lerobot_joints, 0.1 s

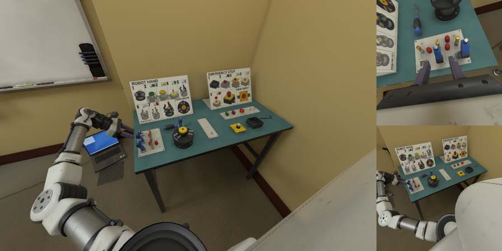R joints -45 77 71 61 -114 -94 -100, 849 28 949, -9 -70 -70, -99 12 1, 46. Torso joints 651. Base. Head -26 41. Camera 246 -37 1451, 68 -33 -65, -44 -90 0
{"j1.pos": -44.9, "j2.pos": 76.9, "j3.pos": 71.3, "j4.pos": 60.6, "j5.pos": -114.3, "j6.pos": -93.5, "j7.pos": -100.3, "grip.pos": 41, "t1.pos": 650.8, "forward.pos": 0.0, "left.pos": 0.0, "turn_left.pos": 0.0, "pan.pos": -25.8, "tilt.pos": 40.8}

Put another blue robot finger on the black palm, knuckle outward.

{"j1.pos": -44.8, "j2.pos": 76.4, "j3.pos": 71.4, "j4.pos": 60.9, "j5.pos": -114.0, "j6.pos": -93.1, "j7.pos": -100.3, "grip.pos": 29, "t1.pos": 650.8, "forward.pos": 0.0, "left.pos": 0.0, "turn_left.pos": 0.0, "pan.pos": -25.7, "tilt.pos": 40.8}
